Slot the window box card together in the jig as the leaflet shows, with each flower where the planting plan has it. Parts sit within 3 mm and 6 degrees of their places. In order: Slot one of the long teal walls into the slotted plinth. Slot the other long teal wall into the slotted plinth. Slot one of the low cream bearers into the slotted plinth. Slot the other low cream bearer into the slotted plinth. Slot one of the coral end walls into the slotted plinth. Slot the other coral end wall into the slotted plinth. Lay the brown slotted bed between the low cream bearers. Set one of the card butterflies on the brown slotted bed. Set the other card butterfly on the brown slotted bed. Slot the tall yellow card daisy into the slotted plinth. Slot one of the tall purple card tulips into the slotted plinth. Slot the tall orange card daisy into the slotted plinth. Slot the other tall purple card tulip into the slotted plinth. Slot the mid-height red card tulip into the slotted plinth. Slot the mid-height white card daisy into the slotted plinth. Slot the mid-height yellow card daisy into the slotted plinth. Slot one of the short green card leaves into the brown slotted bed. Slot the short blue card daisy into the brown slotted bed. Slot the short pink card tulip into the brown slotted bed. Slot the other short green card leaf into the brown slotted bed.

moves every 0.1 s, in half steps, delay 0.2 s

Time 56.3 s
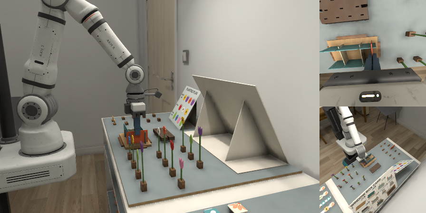C512 R476577473500600500529500404001e413450467

hold
R500502500500500500511
hold
hold
hold
hold
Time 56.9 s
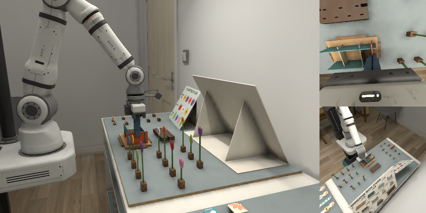C512 R476578473500600500529500404005e414450467

R498498500
R500494500
R500484500
R500478500
R500478500
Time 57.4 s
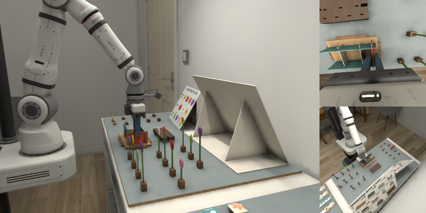C512 R476578473500600500529500404012e413450467

R498480510500498500500
R498482526500496500500
R493486552500488500504
R491492578500476500500
R487494602500464500500
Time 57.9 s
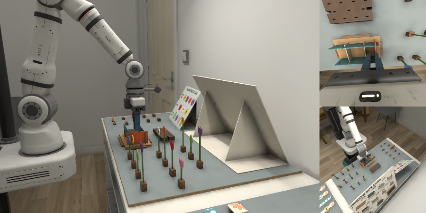C512 R475572477501600500531500405012e409449467

R483496618500454500500
R483498628500446500500
R483498630502440502500
R481498630502438502500
R481498628502436500500
